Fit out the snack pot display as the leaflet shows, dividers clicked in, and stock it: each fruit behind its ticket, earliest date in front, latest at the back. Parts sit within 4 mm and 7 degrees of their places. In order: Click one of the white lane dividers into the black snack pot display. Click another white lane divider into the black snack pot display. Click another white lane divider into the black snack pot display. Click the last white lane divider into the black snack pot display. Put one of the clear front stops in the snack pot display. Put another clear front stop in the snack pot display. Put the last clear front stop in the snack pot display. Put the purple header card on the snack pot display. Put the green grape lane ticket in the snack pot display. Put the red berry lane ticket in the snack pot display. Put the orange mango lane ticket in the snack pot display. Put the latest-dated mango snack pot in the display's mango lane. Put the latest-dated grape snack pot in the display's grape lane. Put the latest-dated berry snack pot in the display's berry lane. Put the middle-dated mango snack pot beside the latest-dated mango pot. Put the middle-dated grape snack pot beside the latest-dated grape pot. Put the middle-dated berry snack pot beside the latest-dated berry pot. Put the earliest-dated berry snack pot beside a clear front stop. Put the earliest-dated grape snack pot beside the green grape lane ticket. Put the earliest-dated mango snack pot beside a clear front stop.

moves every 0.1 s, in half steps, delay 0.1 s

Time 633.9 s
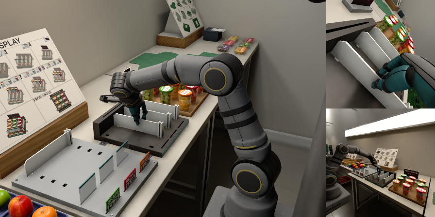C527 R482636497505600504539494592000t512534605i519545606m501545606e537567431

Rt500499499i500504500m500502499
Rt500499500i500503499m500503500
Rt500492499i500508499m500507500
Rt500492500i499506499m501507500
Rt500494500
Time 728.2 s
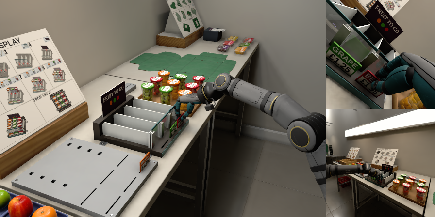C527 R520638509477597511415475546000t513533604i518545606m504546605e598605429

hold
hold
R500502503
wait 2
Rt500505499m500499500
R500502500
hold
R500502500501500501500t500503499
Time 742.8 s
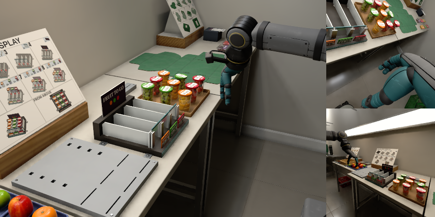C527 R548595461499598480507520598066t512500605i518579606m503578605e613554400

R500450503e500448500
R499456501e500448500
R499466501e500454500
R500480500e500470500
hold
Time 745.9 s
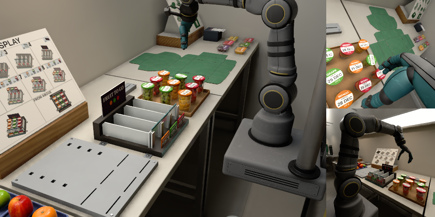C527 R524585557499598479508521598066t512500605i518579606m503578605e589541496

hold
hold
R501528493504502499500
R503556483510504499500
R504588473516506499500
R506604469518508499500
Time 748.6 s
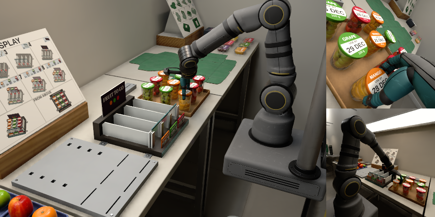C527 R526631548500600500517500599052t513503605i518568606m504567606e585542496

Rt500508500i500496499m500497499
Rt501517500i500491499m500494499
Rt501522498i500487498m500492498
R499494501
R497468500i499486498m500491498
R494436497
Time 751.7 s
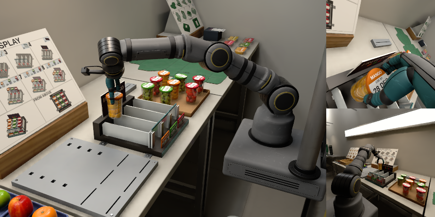C527 R462612496500600500501500600047t513506605i518565605m503566605e541573485

R503496503
hold
hold
R501498504
hold
hold
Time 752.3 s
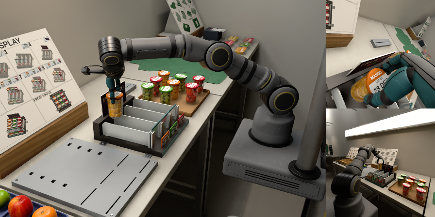C527 R462612496500600500501500600047t512506605i518565605m503566605e542572486

hold
R499524501503500503500
R497552500506502506500
R499572501
R500574500503500503500
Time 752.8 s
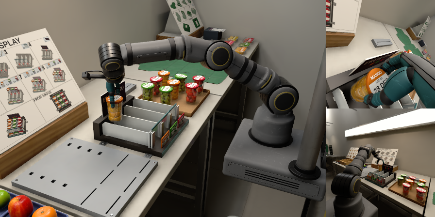C527 R462617497498600502501498600047t512506605i518565605m503566605e542572486

R501560501
R501542501
R500522503
hold
hold
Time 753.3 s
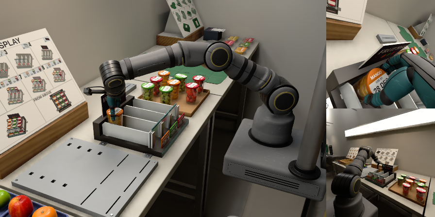C527 R462628497498600503501497600047t512506605i518565605m503566605e542572486

R501502501
hold
R500498503
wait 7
Rt501519498i499488498m501493499
R501500501t500509499i500494499m501496499
Rt500499500i501500500m499500500
Ri500501500m500501500
R501500501t500499500i500502500m500502500
Rt500499500i499502500m500502500
Rt500497500i500503500m500503500
Rt500493500i500511500m500510500
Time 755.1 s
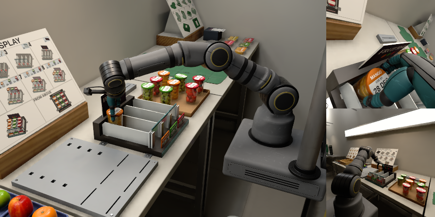C527 R462628497498600503501497600052t512503604i518568605m503568605e542572486

Rt500495500i500510500
Rt501498500
Rt501502500
hold
R501496501t500502500
hold
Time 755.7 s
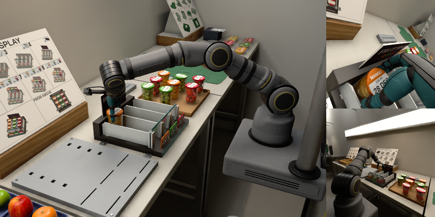C527 R462628497498600503501497600066t513500605i518578605m503578605e542572486

hold
hold
R500494503m500501500
R501466504
R507440510
R528434537
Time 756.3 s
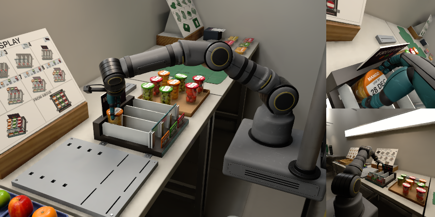C527 R462625497498600503501497600065t513500605i518578605m503578605e542572486

R552448567
R571468593499498499500
R580484603
R582496608497496497500
R583498606
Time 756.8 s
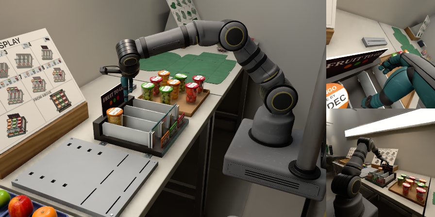C527 R474616513498600502500498600065t513500605i518578605m503578605e553558492

R582498608
R582498608500498497500
R582500608499498496500
R582500608
R582500608499498499500
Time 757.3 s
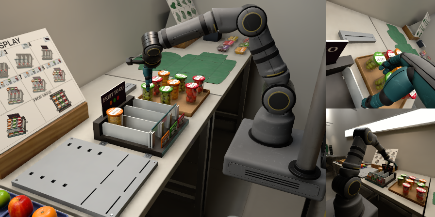C527 R491616536499600501498499600065t513500605i518578605m503578605e568548498

R580500603499496499500
R569510589
R552518569
R531516542
hold
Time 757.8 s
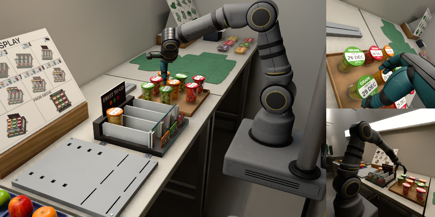C527 R506618555500600500496500600065t513500605i518578605m503578605e578544500

hold
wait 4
R499502499
hold
hold
hold
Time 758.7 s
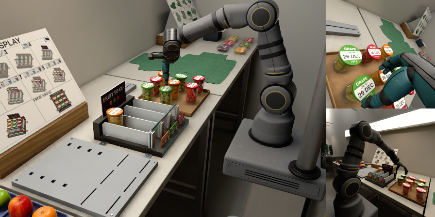C527 R507619556500600500496500600065t513500605i518578605m503578605e578544500

hold
R500526503
R500550503t500503500i500498500m500497500
R500564503t500505500i500496500m500495500
R500560503t500505500i500496500m500495500
R501540501t500505500i500496500m500495500
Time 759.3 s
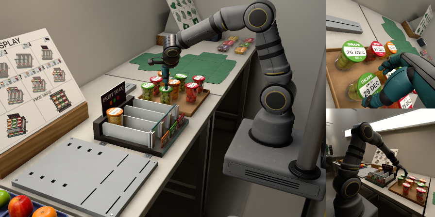C527 R507626556500600500496500600061t513503605i518576605m503576605e576545501

R500522500t499500500i500496500m500495500
R500508500t500499500i500496500m500495500
R499504501i500495500m500495500
Ri500495500m500495500
Ri500495500m500501500
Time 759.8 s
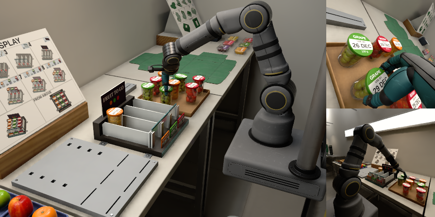C527 R507631556500600500496500600052t513505605i517570605m503569605e574546502

Ri500495500
Rt500506500i500498500m500498500
Rt500514500i500494499m500494499
Rt501522498i500489498m500492498
Rt501522498i500487498m500493499
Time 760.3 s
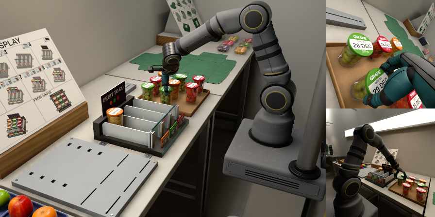C527 R507631556500600500496500600048t513506605i518567605m503567605e573546502

R500496500t501522497i500486497m500491498
R499470499
R496438496
R484410482i499486498m501491498
R470400465499502499500
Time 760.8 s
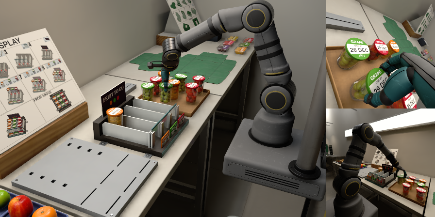C527 R507625556500600500496500600046t513507604i518566605m503567605e575545501

R449414441499504499500
R432438424499506499500
R421466409500508500500
R417486405499508501500e441526500
R417496402499508501500
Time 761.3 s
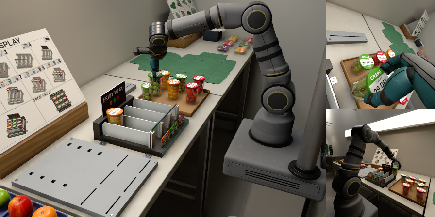C527 R494611541501600500500500600046t513507604i518566605m504567605e573546499

R415500404500508500500
R415500401500508500500
R418502404500508500500
R428506416
R442510433500506500500
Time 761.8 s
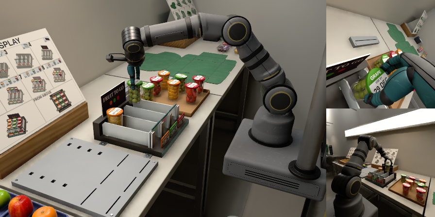C527 R476611520501600500506500600046t513507604i518566605m504567605e557555496

R465508459
hold
hold
hold
R500498503
hold
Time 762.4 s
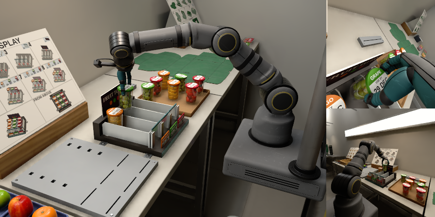C527 R470612513501600500508500600046t513507604i518566605m504567605e548563493

R500502503
R499524501503500500500t502521497
R497550503504498499500
R497570503
R499574501
R501560501
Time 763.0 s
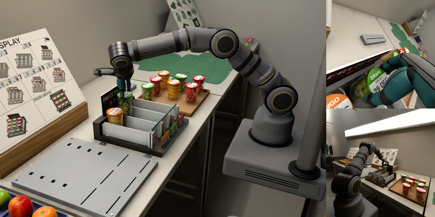C527 R469621513502600502507498600046t514507604i518566605m504567605e547564493

R501540501
R501520501
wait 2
Rt501516499i499489499m500493499
Rt500505500i500496500m500498500
Rt500499500i500501500m500501500
Rt500499500i500501500m500501500
